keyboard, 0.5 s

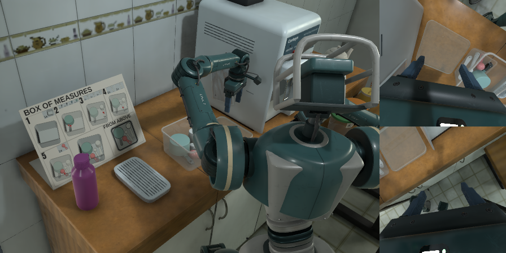R 477 797 1105, -19 91 37, 89 1 45, 86. L 230 785 1238, 1 100 0, -55 1 -83, 86. Base. Camera 956, 4 59 80, 100 -6 0

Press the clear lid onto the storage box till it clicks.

R> a58 f32 w18 k6 q5 l4 L> a44 f42 w37 e5 l1
